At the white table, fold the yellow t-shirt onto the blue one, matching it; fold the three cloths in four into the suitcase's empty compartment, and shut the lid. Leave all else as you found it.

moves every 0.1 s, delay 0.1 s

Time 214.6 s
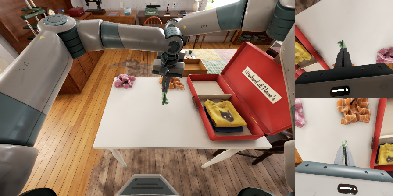C548 R530604380499600492596499472009e591513329 L524604359504599512404501528003e438531339 E500548

R504491523504518498500 L492491528504518498500e488502500
R504491524504518498500 L491491530504518498500e488503500
R505491525504519498500 L492492530504519498500e489504500
R505491525505519498500 L492492531504519498500
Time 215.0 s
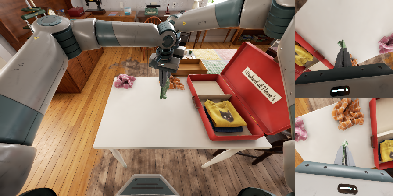C548 R532602388500600496589498454009e588512330 L522602369509599514411501546003e434532339 E500548

R505492525505519498500 L493492532504519498500
R504493524505518498500 L493493532505518498500
R504494525505518498500 L494494533505518498500
R504495525505518499500 L494494533506518498500
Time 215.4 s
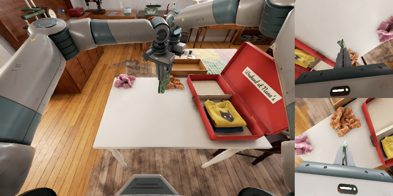C548 R534600396501600500577499437009e585511331 L520600379514598516423501563003e431533339 E500548

R504495525506518499500 L494494534506518499500
R504495525507518499500e491510506 L494495535507518499500
R504495526508518499500 L495495535508518500500
R504495526508518500500 L495495536508518500500
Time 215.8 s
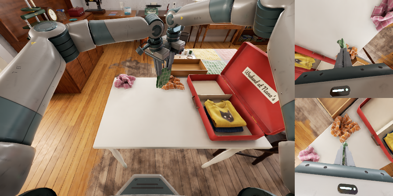C548 R535599404503600506563503423009e582513332 L519599390519596519437497577003e430536339 E500548

R503495526508518500500 L496495537508518500500
R503496526508517500500 L496496537508518500500e507508502
R502496526508517499500 L496496538508518499500e508506502
R503497525507517499500e483514508 L496497538508517499500
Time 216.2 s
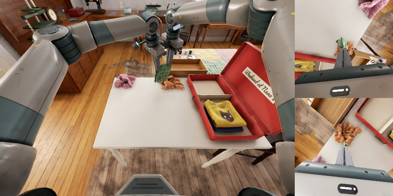C548 R536598412504599513550509414003e580513332 L518598401522595522451491587003e431537340 E500548

R503497524507517500500e486518509 L496497536507516499500
R502498522506515500500 L497497533506514500500
R502498517505512500500 L498498526505512500500
R502498512504509500500 L499498519504509500500
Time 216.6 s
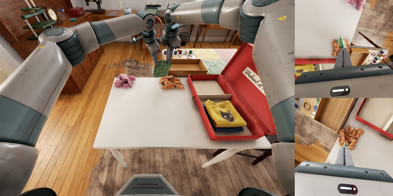C548 R537597420508598519532515407003e575517334 L517597413527593524468485594003e434539340 E500548

R501498507 L499498511
L499498505502503500500
R500499500501501499500
R500499499
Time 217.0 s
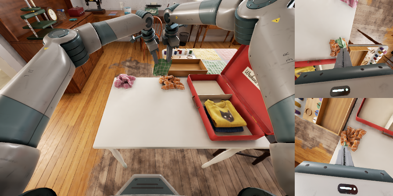C548 R537597422509598520528517406003e574518335 L517597416529593525472483595003e436540340 E500548

hold
hold
hold
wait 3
B503498494
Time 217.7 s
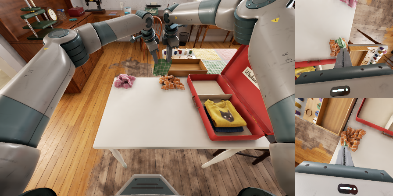C548 R537597422509597521528517406003e574517335 L516597416528593525473483595003e436540340 E500548

B510493480
B518487462
B524481448
B528478439
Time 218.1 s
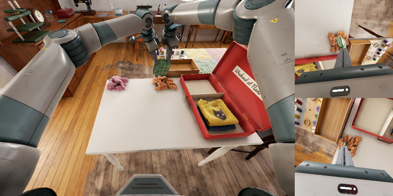C548 R538596423510597521528517406003e571518336 L517596417529592525473483595003e434540339 E500548

B529477437
B527479440
R498496496500500500500 B523482450
B516488464
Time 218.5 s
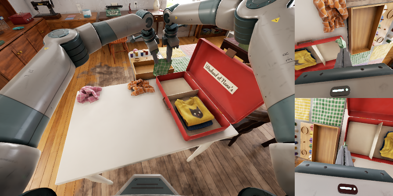C548 R537597422509597521528517405003e573517334 L516597416528593525473483595003e435540340 E500548

B508494482
R496498497
hold
hold
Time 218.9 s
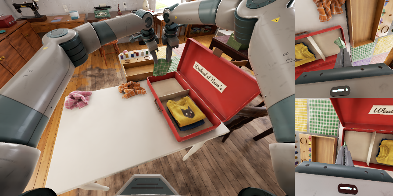C548 R537596422509597520528517406003e574517335 L516596416529592525473483595003e435540340 E500548

hold
hold
hold
hold
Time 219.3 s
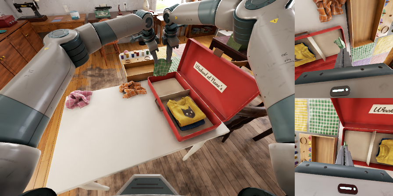C548 R537597422509598520528517405003e573518335 L516597416528593525473483595003e435540340 E500548

hold
L499499498
hold
R501500496 L501500496
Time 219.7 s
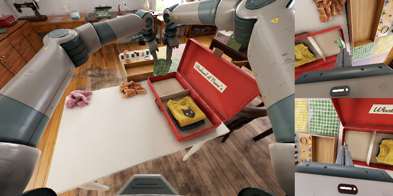C548 R537597422509597520528517405003e573518335 L517597416529593525473483595003e436540340 E500548

R502500492 L502499491499500500500
R504500485499499500500 L503499484
R505500478498499499500 L505499477498499499500
R507502472497498499500 L507501471498498499500
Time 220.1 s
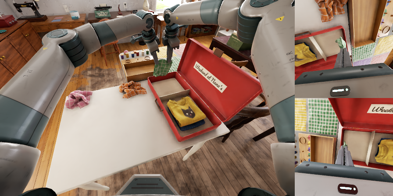C548 R538597420509598520528517406003e575517334 L517597414528593525472483595003e435540340 E500548

R509504467497498499500 L508504467497498499500
R510506465497498499500 L509506464496498499500
R510507464496498500500 L510508463496498499500e492502499
R510509465496499500500 L510509464496499499500
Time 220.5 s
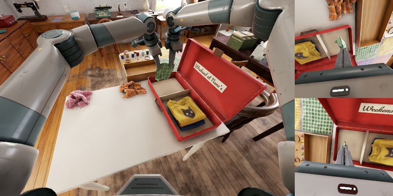C548 R540598410510598517530514406003e582513332 L520599404529593523470487594003e431540340 E500548

R510511466496499499500 L509510466496499499500
R510514467496500499500 L509514467496500499500
R509518468496500499500e519511499 L509518468496500499500
R509521471496500499500e519515500 L508521471
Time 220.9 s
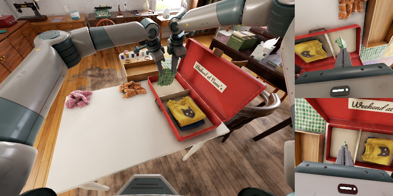C548 R544603399510599513531509405003e591511329 L524603393530594519469491595003e428542340 E500548

R508522474497500499500 L507522474497500499500
R506520479497500499500 L506520479
R504516484 L504516483498501499500
R502511489 L502511488
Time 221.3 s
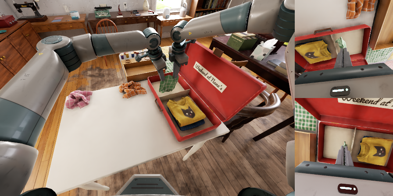C548 R546609393511599510531506405003e595514328 L526609386530594517468493595003e427545340 E500548

R501506493
L500502496499500500500
hold
hold
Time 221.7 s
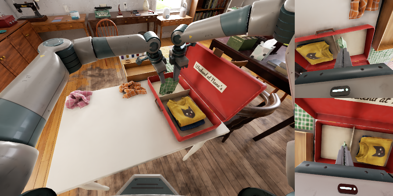C548 R547612391511599510531506405003e596515328 L526612384531594515469495595003e427547340 E500548

R500499499
hold
hold
R501499499 L500498499
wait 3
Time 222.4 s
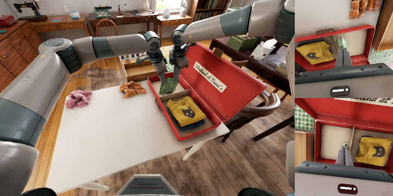C548 R547612391511599509531505405003e597515328 L526612384531594515469495595003e427547340 E500548

hold
L499500499
R499502500499500499500 L499502499
R499506501 L499506500499500499500
R498512502498501499500 L498511502498500499500
R498516505498501499500 L497516505497500499500
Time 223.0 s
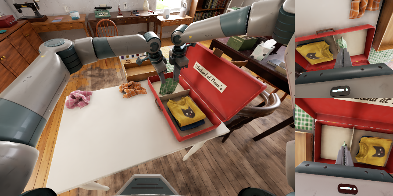C548 R547612391512599509531505405003e596515329 L526612384531594515469495595003e427547340 E500548

R497519508497501499500 L496519509
R496520512 L495520512498501499500
R494521516498500499500 L494520516e504514500
R493520519 L493520519499500499500
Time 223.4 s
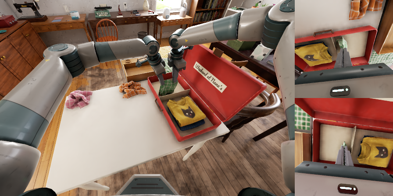C548 R546618393512599506531502405003e593520332 L525618387532594512469498595003e428552340 E500548

R493520520499500499500 L492519521499500499500
R493519521 L492519521
R492518521499500500500 L492519521498500500500
R492519521498500500500 L492518521
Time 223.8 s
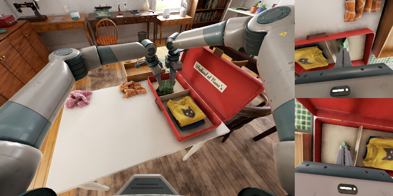C548 R544625401513599504531499405003e584529336 L523625394533594510470500595003e430557340 E500548

R493519521498500500500 L492518520498500501500
R493519520498501500500 L492519520498501501500
R493520519498501500500 L493520519498501501500
R494520518498500501500 L493520518498500501500
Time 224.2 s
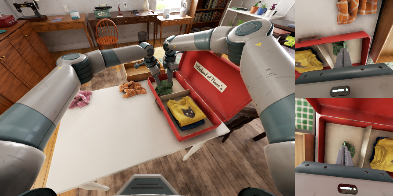C548 R542631407513599501530497405003e578536338 L521631400532594508470502595003e434560340 E500548

R494520516 L494519516498500500500
R495518514499500501500 L495517514
R496514511 L495514511499500501500
R497511507 L496511507
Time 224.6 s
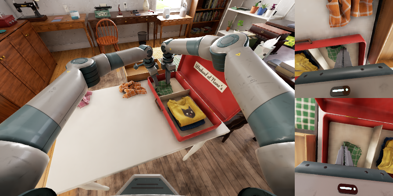C548 R540637412512599499530495405003e570545340 L519637406532595505470505595003e439564340 E500548

R498506504 L497506504
R499503501
hold
hold
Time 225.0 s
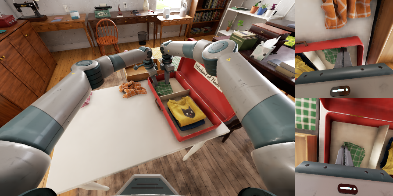C548 R539640415512599498530495405003e566549341 L519640408531595505470505595003e442566340 E500548

L500499499
hold
hold
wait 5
R500498498500500500504 L499499498500500500510
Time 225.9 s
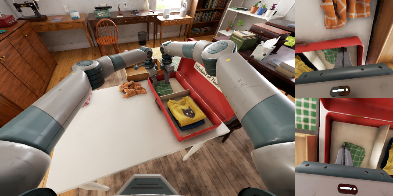C548 R539640415512599498530495405003e566549341 L519640408531595505470505595003e443566340 E500548

L499499498500500500504
R500498498500500500508 L499499499
L499499500500500500509
R499497501501500500507 L499496502501500500517
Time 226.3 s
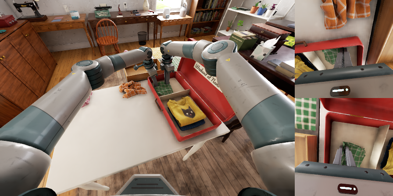C548 R539640415512599498530495405013e566549341 L518640408531595505470505595006e443566340 E500548

R498493506 L498492506502500500500
R497485507503500501500 L497485507503500501500
R497476505504500501500 L497476506504499501500e499485501
R498469502505499502503 L498470502505499501503e495481503
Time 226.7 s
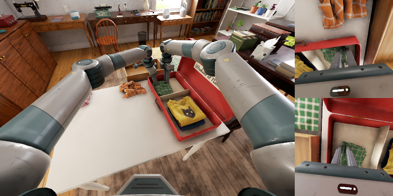C548 R539638417511599500530496405020e565549341 L518638410530595506470503595021e443565340 E500548

R499466498505499502500 L498466499505499501500e492477503
R499465496505499502500 L498465496504500501500e490479501
R498465493 L497465494504500501500
R499467492504500501503 L496467491504500501500
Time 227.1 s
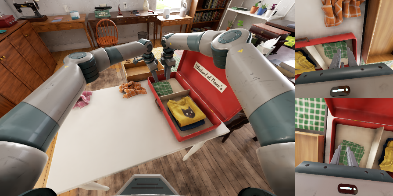C548 R538628417509599505531502405023e570541340 L517628411529595512469498595024e439558341 E500548

R498469490503500501500 L496470489503500501500
R499474490503500501500 L495474490503499501503
R498479491 L497480490
R499486494 L497486493501500501500
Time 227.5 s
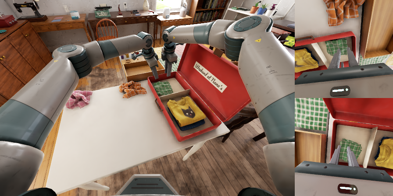C548 R538619415508599509531506405026e576532338 L516619408528595515469494595027e434552341 E500548

R499492496
hold
hold
hold
R500498498501500500500
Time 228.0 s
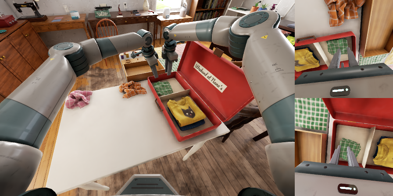C548 R538616414508599509531506405026e578529337 L516617407527595516469493595027e432550341 E500548

hold
hold
hold
hold
R497499497500497500500 L495498497
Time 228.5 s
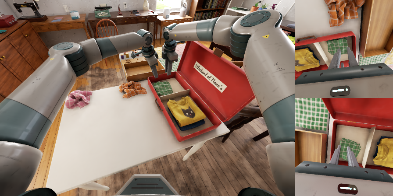C548 R538616414508599510531507405026e578529337 L516617407527595516469493595027e432550341 E500548

R495498496499494500500 L489498494500501501500
R491498493499490500500 L480498491500501502500
R488497491498486500500 L473499488499502503500
R485497489498481499500 L466499485498503504500
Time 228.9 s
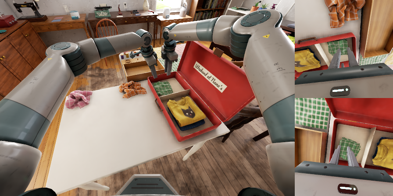C548 R536616412507599510538506408026e578528337 L512616405526595516470493595027e427550340 E500548

R483497487497478499503 L461499482498503505500e471495495
R481497486497477499500 L460499481498503505500e470493494
R481497486497476499500 L459499481498503506503
R482498487497476500500e493503501 L461499482498504506500
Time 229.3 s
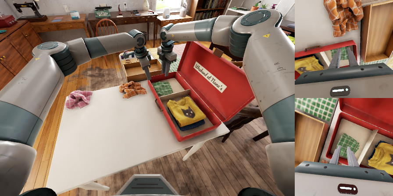C548 R531616409506599508558503418026e577528337 L501617400522597513473493596027e418548338 E500548

R483498488497475500504 L463499483498504506500
R483498489497475500500 L466499485497504505500
R483499489497475499500 L468499486497504505500
R483499490497476499500 L472499487498504505500
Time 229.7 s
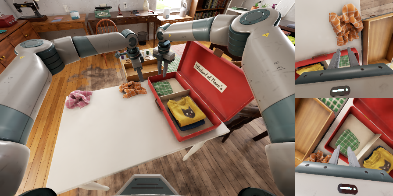C548 R526615406505600507575501434030e576528337 L490617396517598511477493597030e411546337 E500548

R484499491498476500500 L474499488498503505500
R484499491498476501500 L476499489499503504500
R485499492499475501500 L478500490499502502500
R484500492499475502500 L479501490499502501500
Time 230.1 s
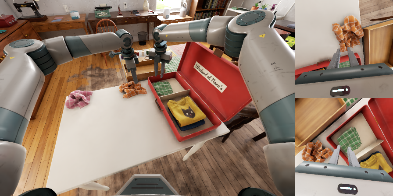C548 R520615403503600505591499460030e574529338 L481617392512599508481494598030e404545334 E500548

R485500493499475502500 L479502490499502501500
R485501493499476502500 L480503491499503501500
R485501493499476502500 L480504491
R485501493499476502500 L482505492499502501500
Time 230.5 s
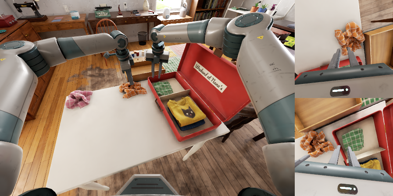C548 R515616401500600504599500486030e574531338 L474618390512599507484495599030e399546332 E500548

R486502493499475502500 L482505492499502501500
R486502493499475502500 L483505492499503501500e489503495
R487502493499476502500 L485506493e490501495
R488502494499476502500 L486506494499502500500
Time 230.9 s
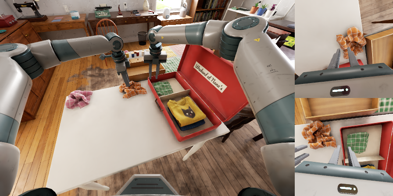C548 R511617400498600503600502509030e573533339 L469619388511599506486496599030e395547331 E500548

R488503494499476502500 L488506494499502501500
R489503495499475502500 L489506494499502501500
R489503495499475502500 L491506495499503501500
R490503495499475502500 L492507496
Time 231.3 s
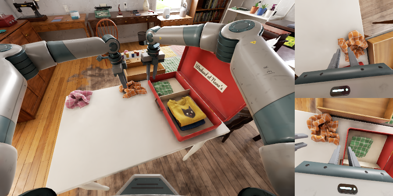C548 R507617398495600501593504535030e571535339 L465621386511599504488497599030e392547329 E500548

R491503495499476502500 L494506496499502501500
R492504495500476502500 L496506497500502501500
R493504496501476502500 L498506497500502502500
R493505496502475502500e496508501 L499506498
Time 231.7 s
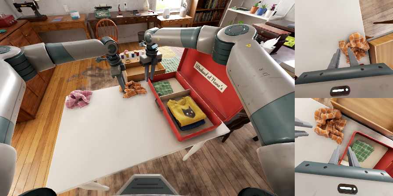C548 R504619397493600498579507562030e570538340 L463624385510599503491498600030e391548328 E500548

R494505496502475502500e496507501 L499506498499501502500
R494506496502476503500e498508501 L499506498499501502500
R494507497502476503500 L499507498499501503500
R495509497502476503500 L499507498
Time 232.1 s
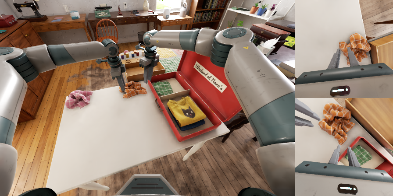C548 R501621396491600498559507580030e569540340 L462626385508600502493498600030e392549329 E500548

R495509497502476503500 L500507498
R495509497502476503500 L499507498499500502500
R495509497503476503500 L500506498499501503500
R495511497503475503500 L500506499
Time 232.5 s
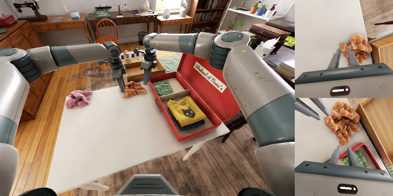C548 R499624396489599497536506593030e570543340 L462629384505600501493499600030e393550330 E500548

R496512497502475503500 L500507499500501503500
R497512497502475502500 L500507499
R497512497502476502500 L500508499500501502500
R497511497502478502500 L500507499499501502500
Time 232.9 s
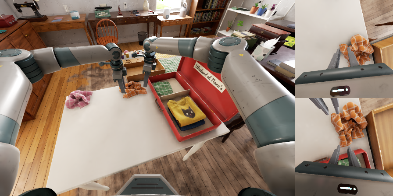C548 R498628395487599497512505599030e569546341 L462631384503600501494499600030e394551330 E500548

R498510498502480502500 L500506499499501502500
R499508498502484502500 L500505498
R500507498501488502500 L500504498500500502500
R500503499501492501500
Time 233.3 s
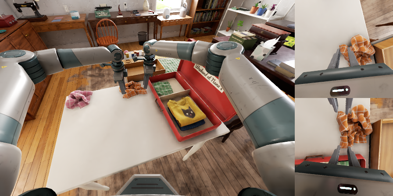C548 R497631395486599496489503599030e569550341 L461634384501600500495500600030e396552331 E500548

R500501499
hold
hold
R501499499
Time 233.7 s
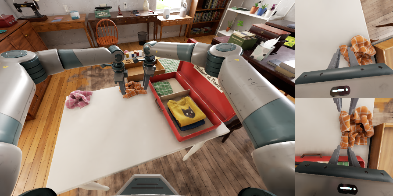C548 R497633395485599495482502598030e569551341 L461634384500600500495500600030e396552331 E500548

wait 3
L502499499
R502499499
L502499500
hold
hold
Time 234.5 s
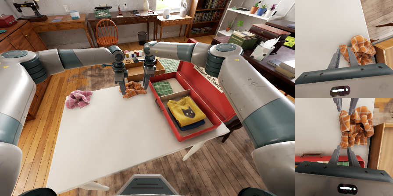C548 R497633395485599495483502598030e569551341 L462634384500600500495500600030e396552331 E500548

R500499499
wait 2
L501501498
R501500498500499500500 L501504497500499500500
R502502497500497501500 L501508496
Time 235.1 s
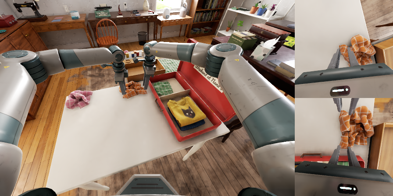C548 R497633395485599495482502598030e569551341 L462635384500600500495500600030e397552331 E500548

R502504496501495501497 L500511496500498500497
R502505496501495501500 L500515497500498500500
R501506497501496500500 L500518497500498500500
R500506497 L500519498500498500500
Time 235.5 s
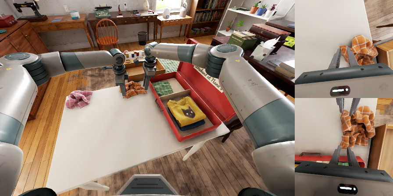C548 R498634394485599495478501598027e570552341 L462639384500600500493500600027e396554331 E500548

R500506498500498500500 L501517498
R500504498 L501513499
R500503498 L501510499
hold
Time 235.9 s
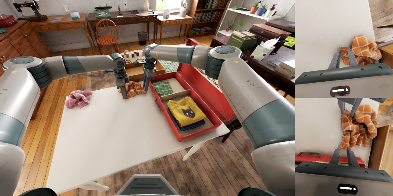C548 R498636394485599495476501597027e570553341 L462644383500600500492500600027e397558331 E500548

L500503499
hold
hold
hold
